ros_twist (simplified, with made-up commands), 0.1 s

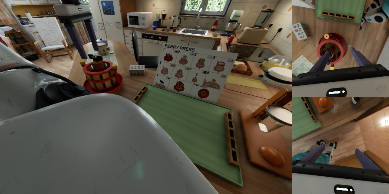R 330 -280 347, 0 0 -100, 0 -100 0, 128. L 153 625 295, 1 0 -100, -67 -74 -1, 92. Base. Head 58 44. Camera 113 69 470, 38 61 -69, 85 -53 0

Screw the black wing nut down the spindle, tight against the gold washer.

right_twist: {linear: {x: 0.000, y: 0.000, z: 0.000}, angular: {x: 0.00, y: 0.00, z: 0.00}}
right_gripper: {position: 0.128}
left_twist: {linear: {x: -0.043, y: -0.163, z: 0.035}, angular: {x: 0.00, y: -0.02, z: -0.02}}
left_gripper: {position: 0.098}
cmd_vel: {linear: {x: 0.000, y: 0.000}, angular: {z: 0.00}}
head: {pan: 0.00, tilt: 0.00}
